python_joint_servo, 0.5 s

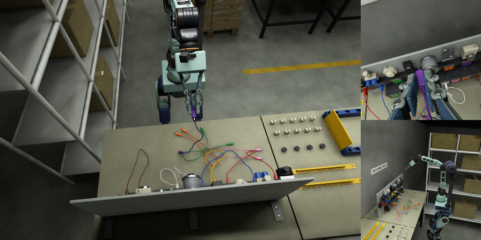R joints -13 -2 -10 80 -3 58 4, 581 20 569, 69 0 -72, 0 -100 0, 13. Torso joints 377. Base. Camera 993 -42 1164, -53 2 -85, 9 100 -3
arm.servo_j([-0.234, -0.033, -0.175, 1.390, -0.049, 1.018, 0.067])
arm.gripper.move(0.013)
torso.move(0.377)
base.move(0.000, 0.000, 0.000)

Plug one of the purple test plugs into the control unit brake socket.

arm.servo_j([-0.211, 0.072, -0.187, 1.021, 0.002, 1.264, 0.022])
arm.gripper.move(0.000)
